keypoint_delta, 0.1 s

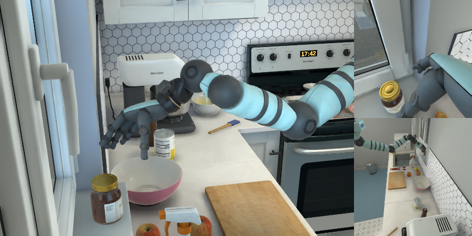R -129 447 907, -33 81 -49, -83 0 56, 96, tips 15 -12 123, 26 105 125, 5 106 125, -16 107 122, -40 102 103. Base. Camera 1774, -1 38 92, 100 2 0

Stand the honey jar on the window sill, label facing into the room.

done
